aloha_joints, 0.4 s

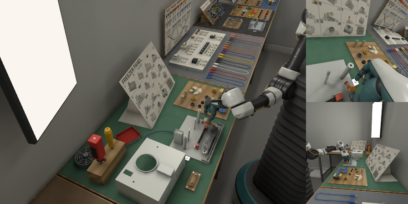R joints 22 -6 78 -44 -102 105, 471 -302 56, 15 -4 -99, -31 -95 -1, 15, tips 15 26 124, 15 68 125, 6 44 74, -10 40 66, -21 39 59. Torso joints 448. Base. Camera 1183 322 927, -41 -65 -64, -83 55 -3
[0.381, -0.099, 1.353, -0.763, -1.778, 1.835, 0.15, 0.015, 0.026, 0.124, 0.015, 0.068, 0.125, 0.006, 0.044, 0.074, -0.010, 0.040, 0.066, -0.021, 0.039, 0.059, 0.448, 0.000, 0.000, 0.000]

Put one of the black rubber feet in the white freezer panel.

[0.133, 0.121, 1.737, -0.512, -1.643, 1.425, 0.16, 0.015, 0.024, 0.125, 0.015, 0.069, 0.126, 0.006, 0.043, 0.074, -0.010, 0.040, 0.066, -0.021, 0.039, 0.059, 0.448, 0.000, 0.000, 0.000]
